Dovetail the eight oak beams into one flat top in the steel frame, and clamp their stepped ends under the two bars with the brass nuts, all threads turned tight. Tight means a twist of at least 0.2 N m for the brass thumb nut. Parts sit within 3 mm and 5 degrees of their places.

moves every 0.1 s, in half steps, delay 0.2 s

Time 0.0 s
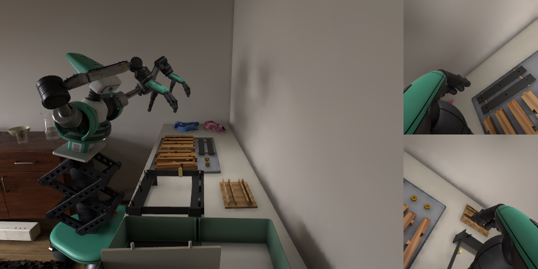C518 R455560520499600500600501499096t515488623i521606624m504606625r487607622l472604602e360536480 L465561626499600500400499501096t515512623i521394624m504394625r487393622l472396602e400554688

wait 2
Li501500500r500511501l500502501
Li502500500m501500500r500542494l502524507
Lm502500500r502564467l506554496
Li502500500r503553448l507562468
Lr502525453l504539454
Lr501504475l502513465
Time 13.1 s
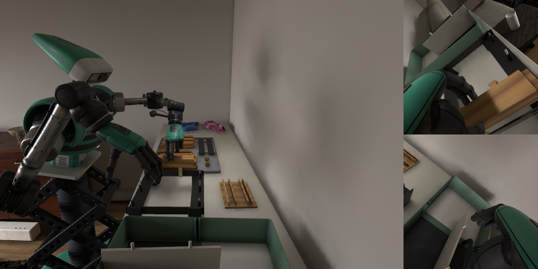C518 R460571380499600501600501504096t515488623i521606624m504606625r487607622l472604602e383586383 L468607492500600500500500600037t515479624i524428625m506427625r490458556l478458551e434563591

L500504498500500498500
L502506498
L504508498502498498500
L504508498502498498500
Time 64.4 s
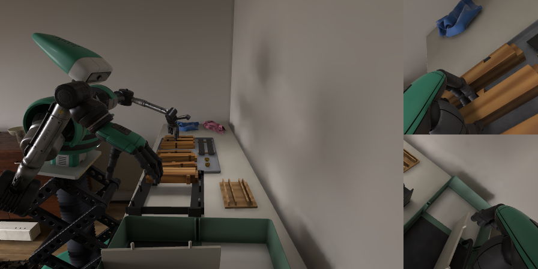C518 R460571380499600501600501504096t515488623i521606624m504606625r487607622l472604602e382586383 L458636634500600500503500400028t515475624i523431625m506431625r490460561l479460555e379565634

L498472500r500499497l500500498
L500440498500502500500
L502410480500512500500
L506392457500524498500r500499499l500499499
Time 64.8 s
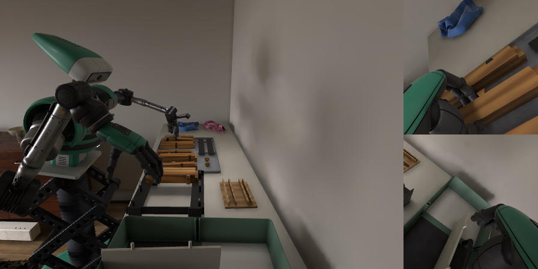C518 R460571380499600501600501504096t515488623i521606624m504606625r487607622l472604602e382586383 L457632634500600500503500400028t515474624i523431625m506431625r490459558l479460553e379565634

L508396431500538498500
L511412413500550500500
L516436402500556500500r500499499l500499499
L520458402500556500500e518490500
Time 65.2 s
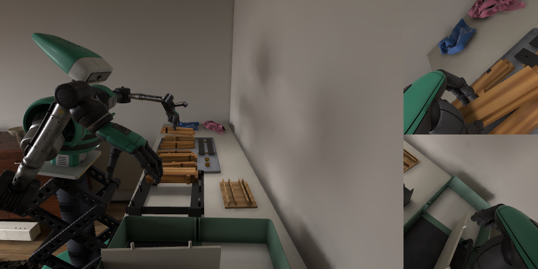C518 R460571380499600501600501504096t515488623i521606624m504606625r487607622l472604602e382586383 L459611624500600500482500402028t515474624i523431625m506431625r490458557l478459552e375562635

L524480402500556500500e524492498
L526490401500558500500e530492495
L524498402500558500500
L522498402498558498500
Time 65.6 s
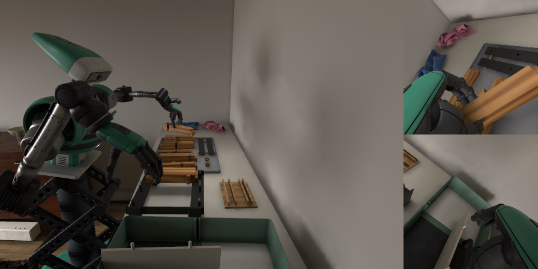C518 R460571380499600501600501504096t515488623i521606624m504606625r487607622l472604602e382586383 L463604600500600500439500421028t515474624i523431625m506431625r490458556l478458551e381560634

L519500400498556498500
L517498400498556500500
L517498398500558500500
L515498396500558498500e545494484
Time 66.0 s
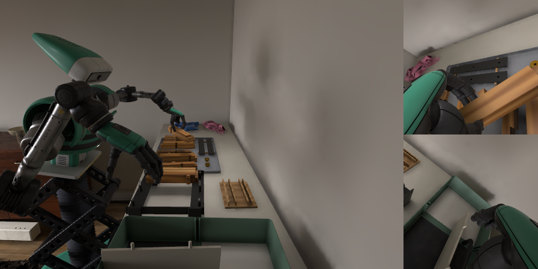C518 R460571380499600501600501504096t515488623i521606624m504606625r487607622l472604602e382586383 L467604582500600500415500448028t515474624i523431625m506431625r490458556l478458551e386560633

L511498397498556498500e543494484
L507498399498556500500e543494482
L505498399498556500500
L501498400498558500500
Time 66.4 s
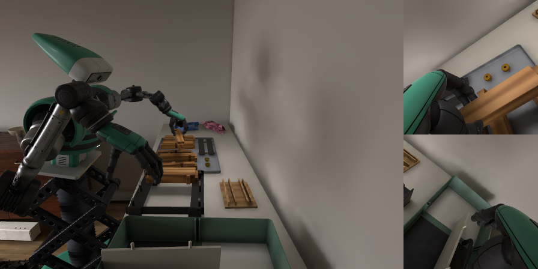C518 R460571380499600501600501504096t515488623i521606624m504606625r487607622l472604602e383586383 L469604560500600500401500487028t515474624i523431625m506431625r490458556l478458551e396559629

L499500400498558500500
L499498400498556500500
L499500400498556500500e551498467
L499500400498556500500e555498459
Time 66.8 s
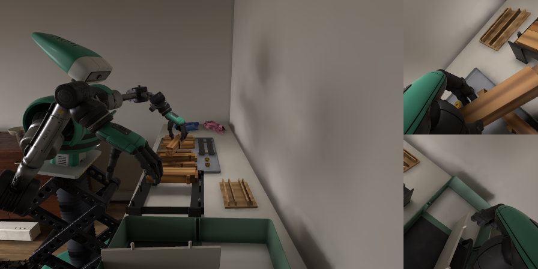C518 R460571380499600501600501504096t515488623i521606624m504606625r487607622l472604602e382586383 L469604539499600500404499529028t515474624i523431625m506431625r490458556l478458551e406559624

L501498400498556500500e556500453
L505496399496558500500e556502447
L507498399496558500500
L511500399498556500500
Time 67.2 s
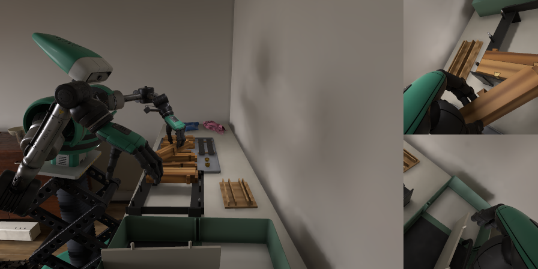C518 R460571380499600501600501504096t515488623i521606624m504606625r487607622l472604602e382586383 L469604517499600500424499565028t515474624i523431625m506431625r490458556l478458551e418559614

L511502399498556500500
L511508401498556500500
L513514400498556500500
L512520403498556500500e540522400
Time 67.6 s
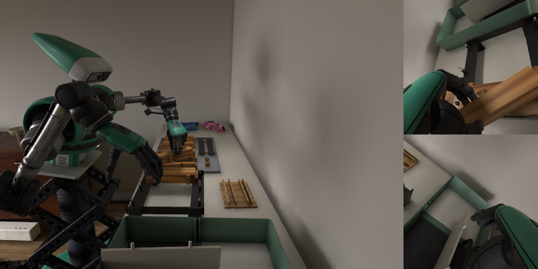C518 R460571380499600501600501504096t515488623i521606624m504606625r487607622l472604602e382586383 L470605496498600500458499591028t515474624i523431625m506431625r490458556l478458551e430561599

L511522413498548500500
L508520429498538500500
L505512459498522500500
hold
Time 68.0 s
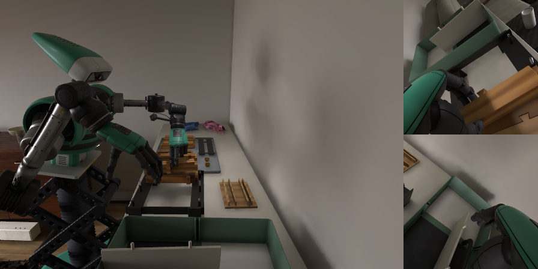C518 R460571380499600501600501504096t515488623i521606624m504606625r487607622l472604602e382586383 L473609477498600501494499600028t515474624i523431625m506431625r490458556l478458551e438565579

hold
hold
hold
hold
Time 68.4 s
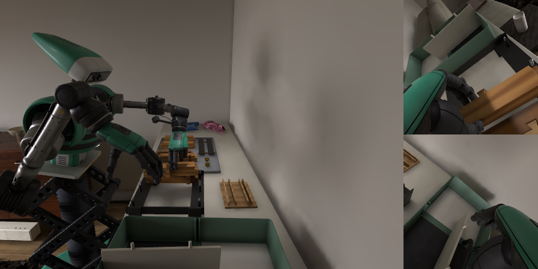C518 R460571380499600501600501504096t515488623i521606624m504606625r487607622l472604602e382586383 L473610474499600500501500600028t515474624i523431625m506431625r490458556l478458551e439567573

L500502500498500502500
L500506500499500508500
L500508500499500508500
L500508500498500504500
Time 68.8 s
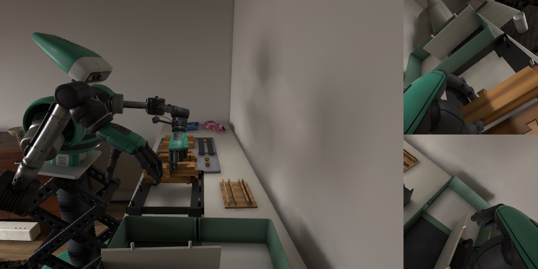C518 R460571380499600501600501504096t515488623i521606624m504606625r487607622l472604602e382586383 L473611473497600499500501600028t515474624i523431625m506431625r490458556l478458551e439567573

L500508500
L500510500
L500510500
L500510500
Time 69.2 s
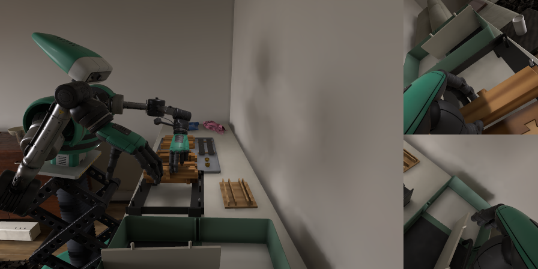C518 R460571380499600501600501504096t515488623i521606624m504606625r487607622l472604602e382586383 L473613473494600499500501600028t515474624i523431625m506431625r490458556l478458551e439569572

L500510502
L502510504
L502508504500502502500
L502508502
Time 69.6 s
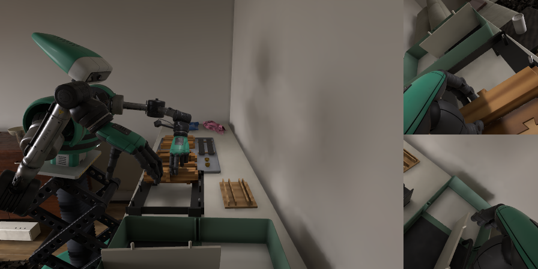C518 R460571380499600501600501504096t515488623i521606624m504606625r487607622l472604602e382586383 L473616474494600499500501600028t515474624i523431625m506431625r490458556l478458551e439571572

L500510502500500504500
L500510502500500504500
L500510502500500504500
L500508500
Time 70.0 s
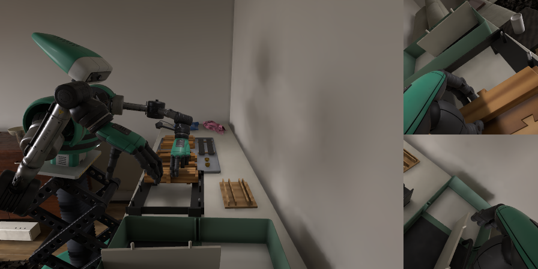C518 R460571380499600501600501504096t515488623i521606624m504606625r487607622l472604602e382586383 L473618474492600499501501600028t515474624i523431625m506431625r490458556l478458551e439572572

L500508500
hold
hold
L500502502t502483496i499510498m500508498
